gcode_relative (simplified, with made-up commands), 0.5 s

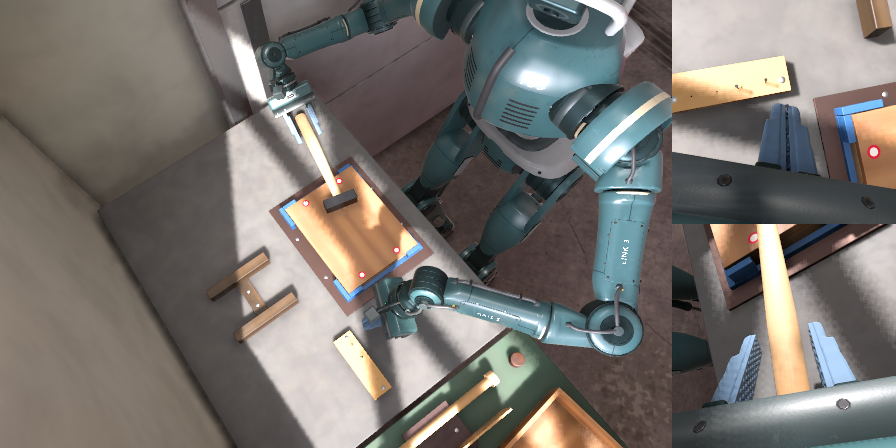R 368 -321 52, 6 73 -68, 97 -21 -15, 44. L 542 159 92, 47 -20 -86, -39 -92 0, 1. Base. Camera 695 342 1185, -19 -34 -92, -81 59 -5

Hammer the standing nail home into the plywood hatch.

T1 G91 G1 X0.0 Y0.1 Z-5.7 A0.3 B1.3 C-0.4 S23.3
T2 G91 G1 X0.0 Y0.0 Z0.0 A0.0 B0.0 C0.0 S0.0
